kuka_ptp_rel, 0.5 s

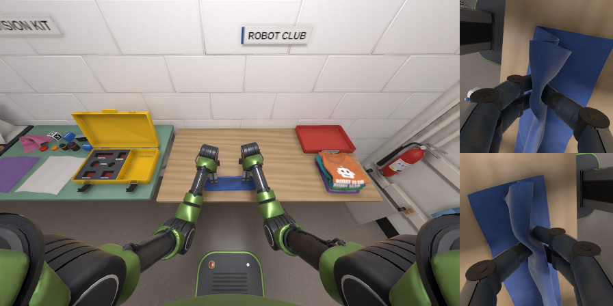R joints -15 17 87 -5 -87 -161, 535 -88 66, -37 4 -93, -92 7 37, 0, tips 0 -6 147, 12 4 148, -12 6 147. L joints -15 15 90 -6 -88 -158, 522 89 66, -37 -6 -93, 92 11 -38, 0, tips 0 8 146, 12 -4 147, -12 -4 148. Torso joints 657. Base. Head 0 52. Camera 109 0 856, 61 0 -79, 0 -100 0

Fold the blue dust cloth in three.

R: PTP_REL {A1 1.56, A2 12.14, A3 -25.31, A4 3.38, A5 -0.29, A6 -1.81}
L: PTP_REL {A1 1.95, A2 11.31, A3 -23.74, A4 3.83, A5 -1.06, A6 -1.71}
